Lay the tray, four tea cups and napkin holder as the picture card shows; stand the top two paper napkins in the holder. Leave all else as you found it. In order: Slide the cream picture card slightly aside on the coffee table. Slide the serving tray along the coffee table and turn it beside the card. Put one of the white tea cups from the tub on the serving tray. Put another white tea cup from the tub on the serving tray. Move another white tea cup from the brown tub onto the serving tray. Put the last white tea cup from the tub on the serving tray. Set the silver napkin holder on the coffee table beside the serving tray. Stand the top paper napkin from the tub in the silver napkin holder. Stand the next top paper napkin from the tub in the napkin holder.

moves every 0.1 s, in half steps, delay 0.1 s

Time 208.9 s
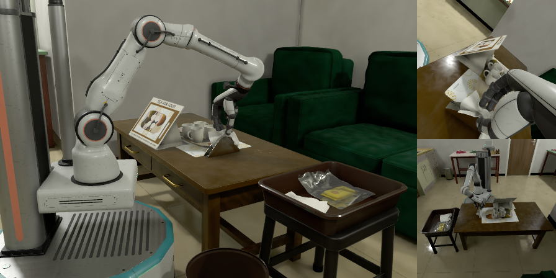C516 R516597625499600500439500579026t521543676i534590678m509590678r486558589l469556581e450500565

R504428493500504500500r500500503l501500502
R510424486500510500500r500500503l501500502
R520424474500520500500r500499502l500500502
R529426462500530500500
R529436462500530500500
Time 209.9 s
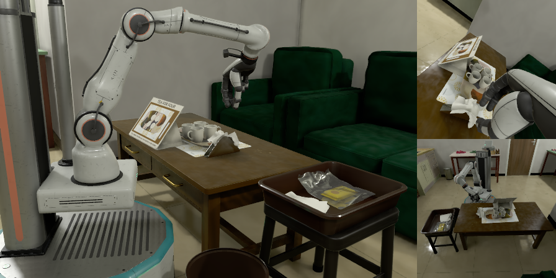C516 R524569616500600500461500592026t522542676i533590678m509590678r486557594l469556584e443495558

R499498498
hold
R499498498500502500500
R498498499
hold
hold
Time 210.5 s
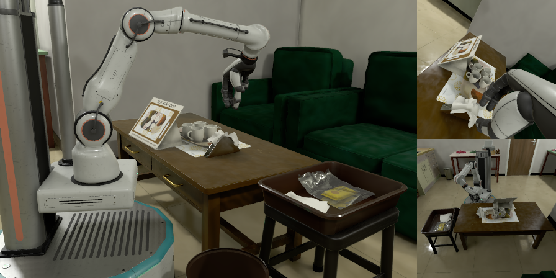C516 R523569616500600500462500592026t522542676i533590678m509590678r486557594l469556584e443495558

hold
hold
hold
hold
hold
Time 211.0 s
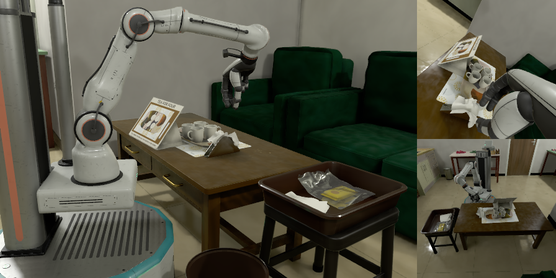C516 R523569616500600500462500592026t522542676i533590678m509590678r486557594l469556584e443495558

hold
hold
hold
hold
hold
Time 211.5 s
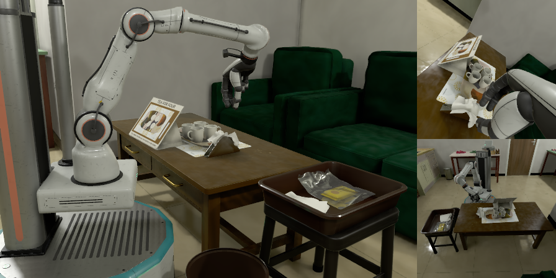C516 R523569616500600500462500592026t522542676i533590678m509590678r486557594l469556584e443495558

done
